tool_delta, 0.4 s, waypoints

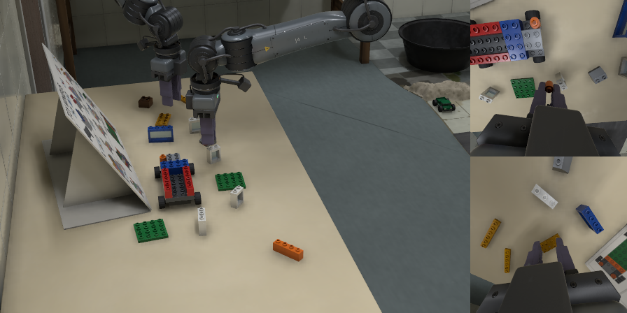R -189 849 1792, 0 100 1, -48 1 -88, 29. L -84 840 1556, 0 100 0, 12 0 99, 14. Base. Camera 925, -1 50 87, 100 3 0

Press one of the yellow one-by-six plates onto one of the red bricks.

R456414508500500528500 L540478494500500471486 B500500500
